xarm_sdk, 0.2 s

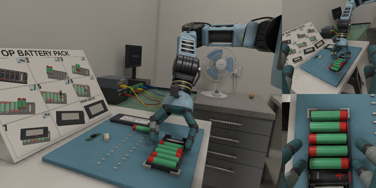R 413 11 46, 17 51 -84, 95 -33 0, 77, tips 19 -47 131, 19 46 131, -19 45 131, -19 -45 131. L 312 329 289, 35 -94 -7, -91 -32 -26, 112, tips 19 66 131, 19 -66 131, -19 -66 131, -19 66 131. Base. Camera 474 488 276, 5 -97 -22, -100 -6 4
right.set_servo_cartesian([413.2, 10.9, 46.3, -180.0, -32.5, 71.0])
right.set_gripper_position(587)
right.move_thumb(18.6, -46.9, 130.8)
right.move_index(18.6, 46.4, 130.8)
right.move_middle(-18.6, 45.2, 131.3)
right.move_ring(-18.6, -45.2, 131.3)
left.set_servo_cartesian([311.8, 328.9, 288.9, -104.8, -74.2, -145.5])
left.set_gripper_position(850)
left.move_thumb(18.6, 66.1, 131.0)
left.move_index(18.6, -66.2, 131.0)
left.move_middle(-18.6, -66.2, 131.0)
left.move_ring(-18.6, 66.2, 131.0)
base.move(0.0, 0.0, 0.0)

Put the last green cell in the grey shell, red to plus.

right.set_servo_cartesian([415.3, 7.9, 63.0, -180.0, -32.5, 71.0])
right.set_gripper_position(600)
right.move_thumb(18.6, -48.5, 130.8)
right.move_index(18.6, 48.7, 130.8)
right.move_middle(-18.6, 48.4, 130.9)
right.move_ring(-18.6, -48.4, 131.3)
left.set_servo_cartesian([311.6, 329.1, 289.0, -104.8, -74.1, -145.5])
